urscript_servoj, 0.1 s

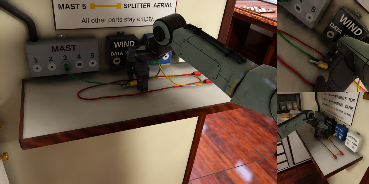R joints -2 18 84 -9 -65 17, 711 11 9, 2 3 -100, 97 -24 2, 29, tips 22 23 129, 22 90 130, 8 53 89, -13 48 80. Torso joints 760. Camera 160 463 415, 65 -55 -52, -62 -79 6
servoj([-0.0306, 0.3164, 1.4684, -0.1559, -1.1426, 0.2992])
rq_move(190)
set_thumb([0.022, 0.023, 0.129])
set_index([0.022, 0.090, 0.130])
set_middle([0.008, 0.053, 0.089])
set_ring([-0.013, 0.048, 0.080])
set_torso([0.760])

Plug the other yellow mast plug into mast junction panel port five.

servoj([-0.0256, 0.3299, 1.4426, -0.1424, -1.1492, 0.2919])
rq_move(188)
set_thumb([0.021, 0.022, 0.129])
set_index([0.021, 0.090, 0.130])
set_middle([0.008, 0.054, 0.090])
set_ring([-0.014, 0.048, 0.080])
